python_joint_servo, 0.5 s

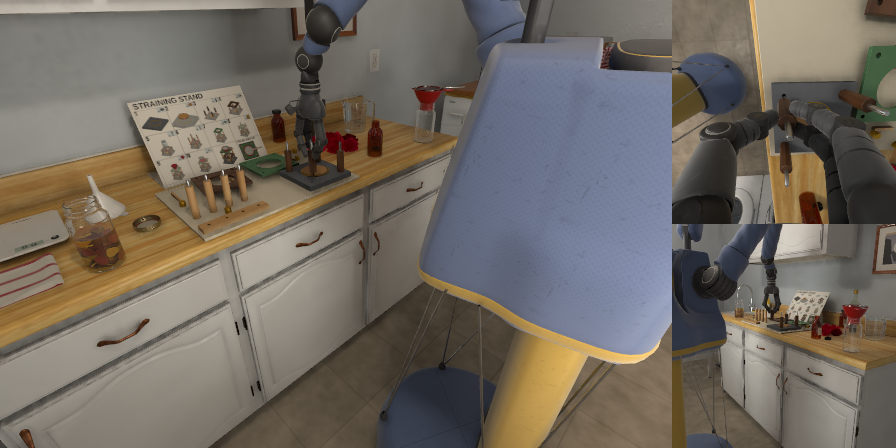R joints 150 12 -145 125 -32 29 -150, 617 -75 1048, 4 -1 -100, 94 -35 4, 12, tips 0 -18 176, 15 16 177, -15 18 178. Torso joints 622. Base. Camera -37 776 1426, 48 -71 -52, -84 -54 -2
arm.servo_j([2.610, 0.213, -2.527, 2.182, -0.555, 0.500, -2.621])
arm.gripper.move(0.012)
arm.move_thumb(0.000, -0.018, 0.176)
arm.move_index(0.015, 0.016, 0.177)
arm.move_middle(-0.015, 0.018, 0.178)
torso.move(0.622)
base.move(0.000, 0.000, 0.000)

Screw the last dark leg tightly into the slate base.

arm.servo_j([2.585, 0.218, -2.501, 2.179, -0.592, 0.484, -2.621])
arm.gripper.move(0.001)
arm.move_thumb(0.000, 0.000, 0.168)
arm.move_index(0.015, 0.004, 0.173)
arm.move_middle(-0.015, 0.003, 0.172)
